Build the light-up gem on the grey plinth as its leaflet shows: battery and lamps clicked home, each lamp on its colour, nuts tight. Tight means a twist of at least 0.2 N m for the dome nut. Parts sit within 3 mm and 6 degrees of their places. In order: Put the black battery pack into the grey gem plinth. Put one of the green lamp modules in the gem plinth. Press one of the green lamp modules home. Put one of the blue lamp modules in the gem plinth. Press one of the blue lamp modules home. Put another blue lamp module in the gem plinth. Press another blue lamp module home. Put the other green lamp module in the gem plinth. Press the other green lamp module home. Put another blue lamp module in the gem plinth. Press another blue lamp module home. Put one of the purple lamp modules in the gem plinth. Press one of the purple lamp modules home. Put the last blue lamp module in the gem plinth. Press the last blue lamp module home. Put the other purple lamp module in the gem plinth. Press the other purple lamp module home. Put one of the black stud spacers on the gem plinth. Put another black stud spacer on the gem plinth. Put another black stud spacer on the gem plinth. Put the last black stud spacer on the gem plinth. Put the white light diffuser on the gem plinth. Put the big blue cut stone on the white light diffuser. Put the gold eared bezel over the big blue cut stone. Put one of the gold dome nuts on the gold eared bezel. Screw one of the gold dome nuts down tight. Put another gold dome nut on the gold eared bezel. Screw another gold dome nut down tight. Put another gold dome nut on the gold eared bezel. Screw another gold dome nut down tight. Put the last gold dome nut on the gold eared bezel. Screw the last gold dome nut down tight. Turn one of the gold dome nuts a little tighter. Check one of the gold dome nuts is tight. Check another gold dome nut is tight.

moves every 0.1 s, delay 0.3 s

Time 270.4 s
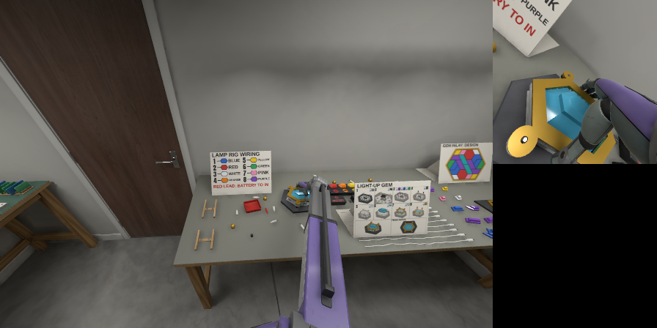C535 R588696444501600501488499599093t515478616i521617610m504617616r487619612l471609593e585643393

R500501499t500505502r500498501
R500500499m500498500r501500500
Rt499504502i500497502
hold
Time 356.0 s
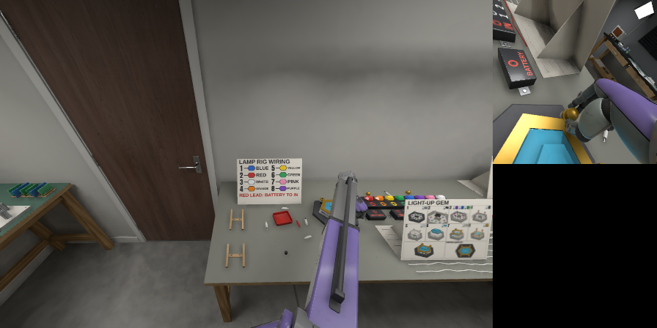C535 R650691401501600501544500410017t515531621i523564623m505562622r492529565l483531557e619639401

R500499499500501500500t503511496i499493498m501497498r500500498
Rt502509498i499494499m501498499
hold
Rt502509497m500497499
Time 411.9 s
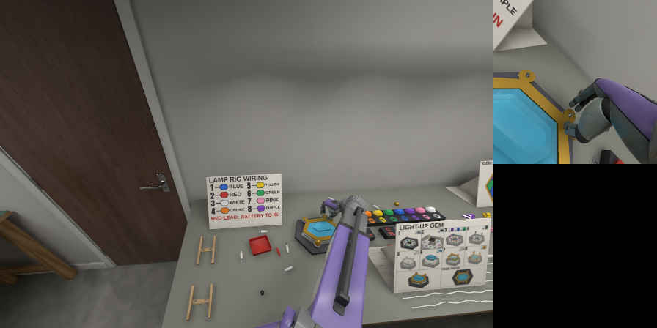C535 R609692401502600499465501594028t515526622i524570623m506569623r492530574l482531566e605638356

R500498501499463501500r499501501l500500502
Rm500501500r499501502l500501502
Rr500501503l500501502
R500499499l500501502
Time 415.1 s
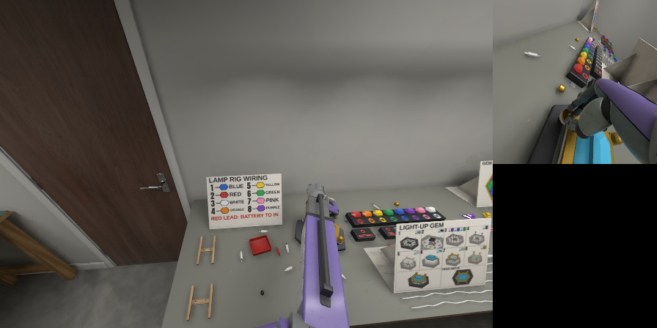C535 R609691401499600501599501489010t515535622i524561623m506560623r492531579l482532571e574638373

R499500499498557500500m499498499
R497500498498541501500
R496500497498520501500m497495498
Rm497495498
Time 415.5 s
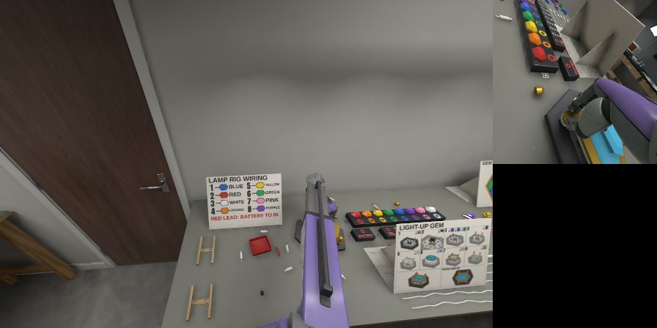C535 R610691401501600501564500423012t515535622i524561623m508563624r492531579l482532571e579638393

R498499498m499499499
Rm500501500
hold
hold
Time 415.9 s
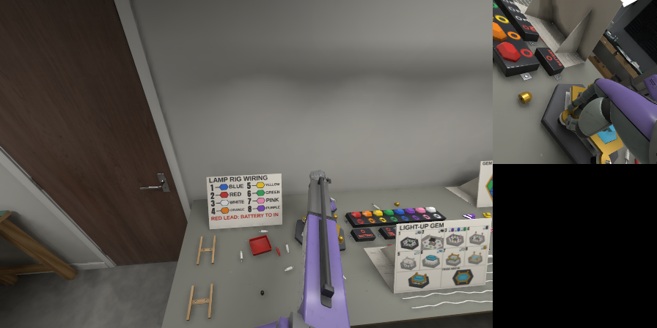C535 R609691401501600499542499409010t515535622i524561623m506559622r492531579l482532571e586639401

R501500500
hold
hold
hold
R500499499501498500500t500499499m501501500
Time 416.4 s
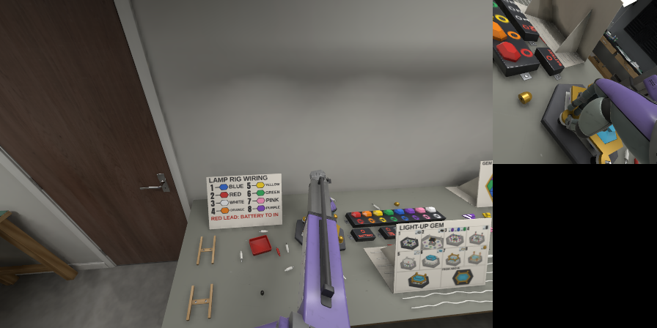C535 R609691401500600499542499409011t515535622i524561623m506560622r492531579l482532571e586639401

R500499499501492500500t500496499i500504500m501505500
R500499499500474500500t500492500i500508501m500508501
R499499499500457500500t500492500i500508500m500508500
R499499499500445500500i500506500
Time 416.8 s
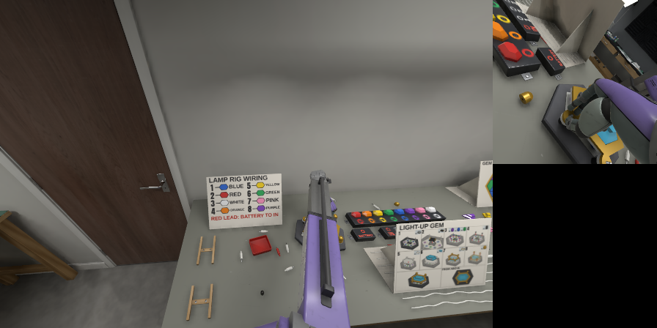C535 R610692401500600500543500410011t515534622i524561623m506561623r492531579l482532571e586639401

R500499499500443500500i500502499m500504500
R500499499500442500500i500501499m500501500
R499499499501442499500
R499499499501442499500
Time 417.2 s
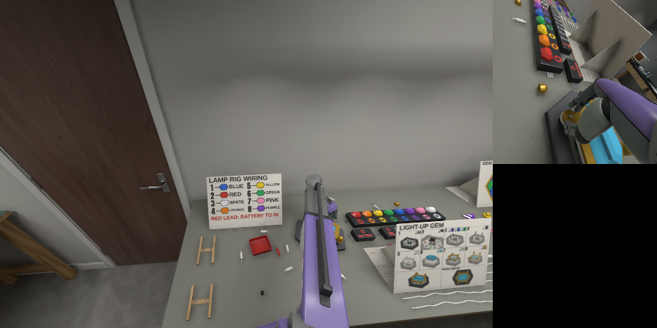C535 R610692401499600499585500447028t515526622i524569624m506569623r492531579l482532571e578639391

R500499498501441500500
R501498498501441500500
R501498498502442500500
R501499499502442500500
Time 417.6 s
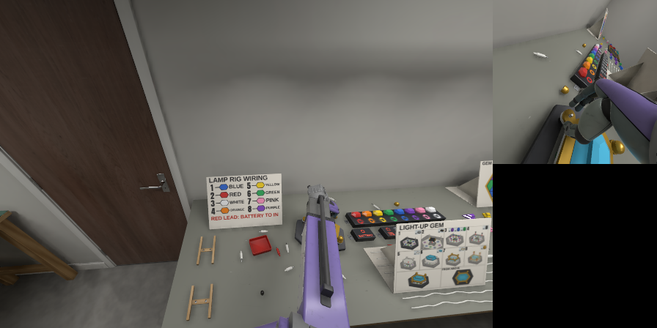C535 R609692401500600498598501521029t515526622i524570623m506570623r492531579l482532571e574638372

R501499499501443500500
R501499499501443501500
R501499500501443501500
R501499500501442501500
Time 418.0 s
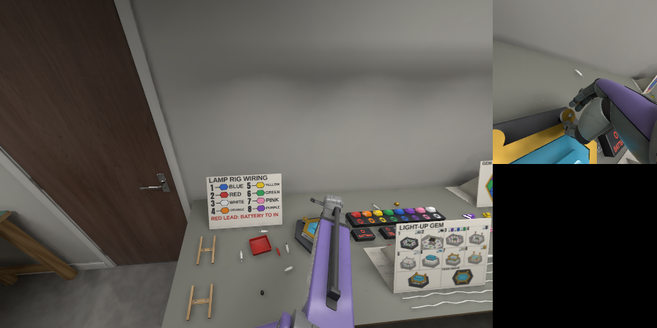C535 R609692401500600498563501577029t515526622i524570623m506570623r492531579l482532571e583638356

R501499500501442501500
R501499500501442502500
R501499501500442502500
R501499500500442502500
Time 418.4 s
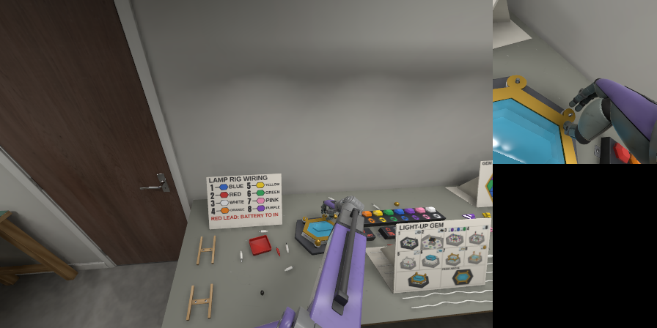C535 R609692401502600498483502598029t515526622i524570623m506570623r492531579l482532571e600638354

R500499500500446502500t499499501
R500498500500463502500
R500498500499483501500
hold
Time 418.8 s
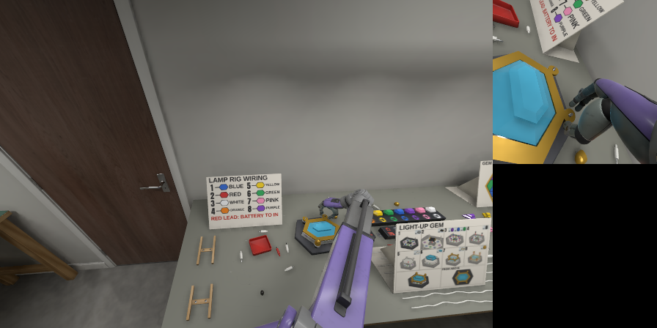C535 R609692401501600500420501559029t515526622i524570623m506570623r492531579l482532571e616638365

hold
hold
hold
hold
